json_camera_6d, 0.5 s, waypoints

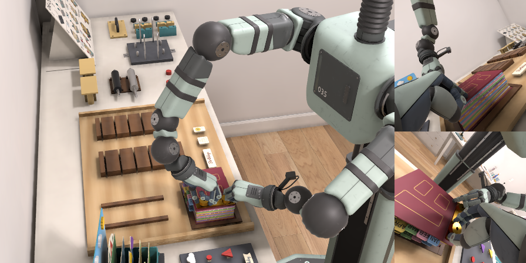R 18 180 1422, -1 80 60, 100 3 -2, 21, tips 12 22 104, 20 55 105, 5 56 106, -8 34 55. L 91 171 1456, -47 31 83, 84 45 30, 0, tips 18 -37 68, 14 -43 105, 5 -36 63, -8 -34 56. Base. Camera 1087, 1 -80 -60
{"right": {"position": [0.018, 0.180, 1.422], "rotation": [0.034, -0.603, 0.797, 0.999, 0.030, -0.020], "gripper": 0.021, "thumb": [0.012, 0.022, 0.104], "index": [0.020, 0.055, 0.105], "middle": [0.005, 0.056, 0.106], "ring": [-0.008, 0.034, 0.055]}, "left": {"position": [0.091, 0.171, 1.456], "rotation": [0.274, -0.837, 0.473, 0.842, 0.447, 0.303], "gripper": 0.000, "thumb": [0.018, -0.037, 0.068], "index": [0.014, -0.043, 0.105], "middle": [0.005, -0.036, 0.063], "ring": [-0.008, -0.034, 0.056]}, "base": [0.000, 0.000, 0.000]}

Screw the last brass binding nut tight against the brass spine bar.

{"right": {"position": [0.018, 0.179, 1.422], "rotation": [0.903, -0.255, 0.345, 0.429, 0.551, -0.716], "gripper": 0.001, "thumb": [0.016, 0.051, 0.092], "index": [0.018, 0.042, 0.100], "middle": [0.004, 0.041, 0.098], "ring": [-0.008, 0.034, 0.051]}, "left": {"position": [0.090, 0.171, 1.457], "rotation": [0.273, -0.836, 0.477, 0.843, 0.446, 0.299], "gripper": 0.000, "thumb": [0.019, -0.037, 0.068], "index": [0.013, -0.045, 0.105], "middle": [0.005, -0.036, 0.063], "ring": [-0.008, -0.034, 0.056]}, "base": [0.000, 0.000, -0.001]}
